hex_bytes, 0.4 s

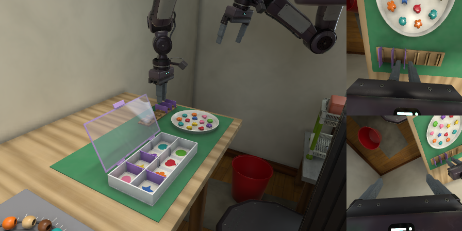R 227 103 949, -18 97 19, -79 -2 -61, 110. L -37 322 846, 0 100 0, -49 0 -87, 18. Camera 1169, 1 42 91, 100 -3 0

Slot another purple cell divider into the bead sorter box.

8008008008008008000007FB80294380280180FD5B
